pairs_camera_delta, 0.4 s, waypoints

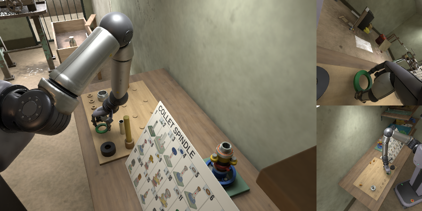R -241 91 970, 1 78 62, -94 -21 27, 34, tips 13 7 105, 13 70 106, 5 37 54, -8 34 49. Base. Camera 730, -1 -78 -62

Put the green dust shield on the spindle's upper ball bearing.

position x=+50 y=-87 z=-44 rotation rx=+0.0 ry=+2.8 rz=+1.9 grip=-15 thumb thumb_x=+0 thumb_y=+14 thumb_z=-1 index index_x=+1 index_y=-13 index_z=-1 middle middle_x=+0 middle_y=+1 middle_z=+0 ring ring_x=+0 ring_y=+1 ring_z=-1 | base forward=+0 left=+0 turn_left=+0.0
